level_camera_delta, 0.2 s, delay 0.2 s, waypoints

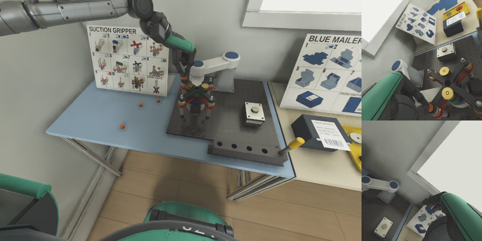R 289 -20 288, 1 100 0, 19 0 98, 96, tips 15 -12 123, 21 106 124, 4 106 125, -13 107 122, -28 104 102. L 6 277 424, 2 100 2, -95 2 -32, 0, tips 15 -39 124, 17 -51 125, 6 -43 71, -10 -40 64, -21 -39 57. Base. Head 11 45. Camera 479, -2 80 60, 100 3 0

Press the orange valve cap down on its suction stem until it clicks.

R500500502500500501500 L498507500499499502500t502486495i502513494m500500495r500499495l500499497 B500500500
